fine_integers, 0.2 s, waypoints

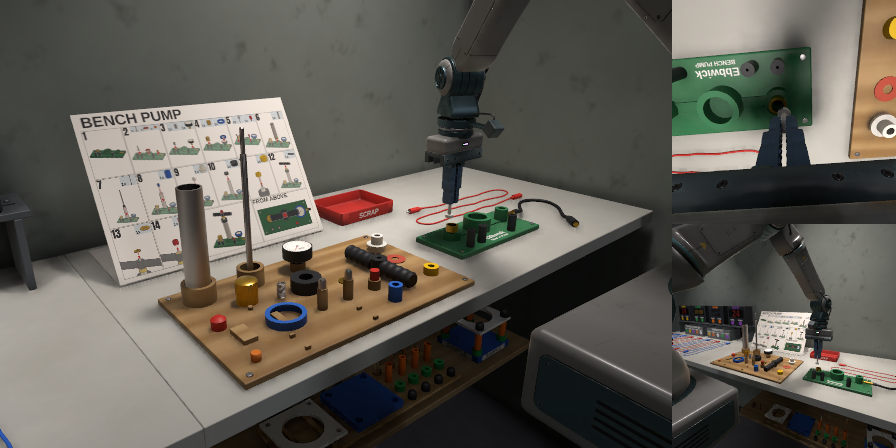R 598 -149 88, 0 0 -100, -6 100 0, 4. Base. Camera -61 591 386, 77 -54 -34, -58 -82 0
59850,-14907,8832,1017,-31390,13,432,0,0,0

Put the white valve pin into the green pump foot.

59649,-15799,8020,1014,-31376,56,17,-7,0,-1
